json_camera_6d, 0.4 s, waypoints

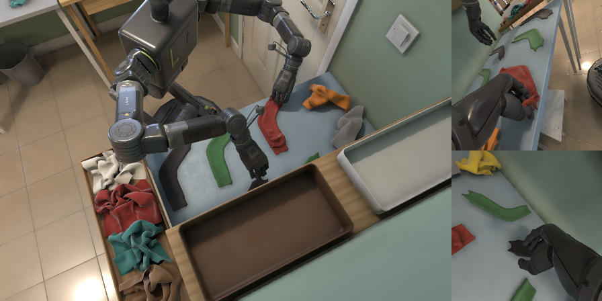R 106 51 994, 3 40 92, 66 68 -31, 30, tips 15 24 124, 21 70 125, 4 69 125, -12 70 122, -27 72 109. L 221 -233 1211, 0 45 89, 45 -79 41, 12, tips 15 -32 125, 21 -59 126, 4 -60 125, -13 -60 122, -28 -62 110. Base. Camera 1043, -3 -40 -92
{"right": {"position": [0.106, 0.051, 0.994], "rotation": [0.751, -0.613, 0.245, 0.659, 0.683, -0.314], "gripper": 0.030, "thumb": [0.015, 0.024, 0.124], "index": [0.021, 0.070, 0.125], "middle": [0.004, 0.069, 0.125], "ring": [-0.012, 0.070, 0.122], "little": [-0.027, 0.072, 0.109]}, "left": {"position": [0.221, -0.233, 1.211], "rotation": [-0.892, -0.404, 0.204, 0.453, -0.794, 0.405], "gripper": 0.012, "thumb": [0.015, -0.032, 0.125], "index": [0.021, -0.059, 0.126], "middle": [0.004, -0.060, 0.125], "ring": [-0.013, -0.060, 0.122], "little": [-0.028, -0.062, 0.110]}, "base": [0.000, 0.000, 0.000]}

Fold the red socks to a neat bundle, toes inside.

{"right": {"position": [0.106, 0.051, 0.994], "rotation": [0.751, -0.613, 0.245, 0.659, 0.683, -0.315], "gripper": 0.030, "thumb": [0.015, 0.024, 0.125], "index": [0.021, 0.070, 0.125], "middle": [0.004, 0.069, 0.125], "ring": [-0.012, 0.070, 0.122], "little": [-0.027, 0.072, 0.109]}, "left": {"position": [0.218, -0.228, 1.211], "rotation": [-0.892, -0.403, 0.204, 0.452, -0.796, 0.403], "gripper": 0.000, "thumb": [0.015, -0.040, 0.124], "index": [0.021, -0.048, 0.125], "middle": [0.004, -0.052, 0.125], "ring": [-0.013, -0.050, 0.122], "little": [-0.028, -0.053, 0.110]}, "base": [0.000, 0.000, 0.000]}
